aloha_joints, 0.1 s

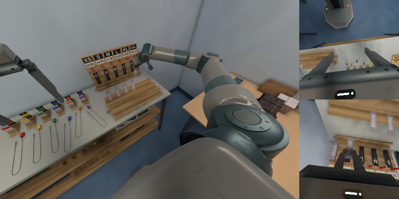R joints 73 57 -73 98 -130 60 -133, 787 -398 178, 70 -1 -71, 1 100 0, 27. L joints 117 35 -87 116 -62 96 -97, 473 130 373, 0 0 -100, 0 100 0, 128. Torso joints 706. Base. Camera 119 -48 621, 53 -39 -75, -60 -80 0
[2.038, 0.610, -1.522, 2.025, -1.087, 1.681, -1.690, 1.00, 1.282, 0.998, -1.282, 1.709, -2.266, 1.053, -2.316, 0.21, 0.706, 0.000, 0.000, 0.000]

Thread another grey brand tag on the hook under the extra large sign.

[2.037, 0.610, -1.522, 2.025, -1.087, 1.681, -1.690, 1.00, 1.283, 0.992, -1.282, 1.698, -2.265, 1.049, -2.321, 0.19, 0.706, 0.000, 0.000, 0.000]
